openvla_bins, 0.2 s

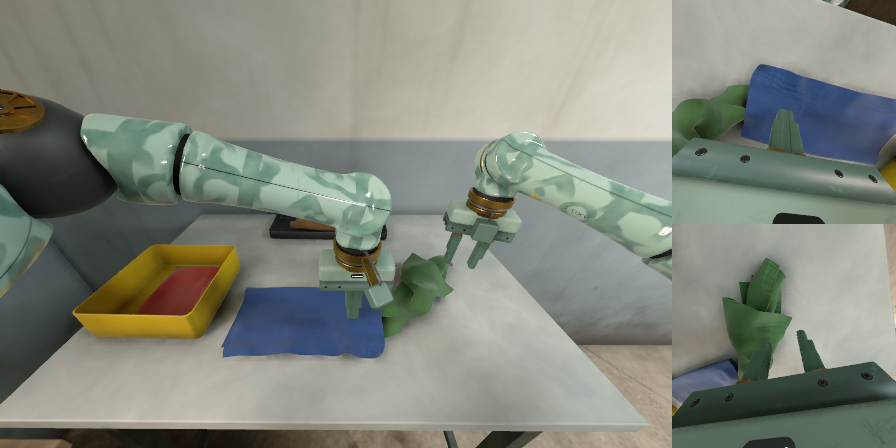R 262 74 472, -7 84 54, 96 20 -19, 36. L 30 154 401, -1 85 52, -100 0 -1, 0. Base. Head 0 32. Camera 1242, 0 -85 -52

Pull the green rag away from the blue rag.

128 130 129 128 124 126 83 128 128 128 128 128 128 1 128 128 128 128 128
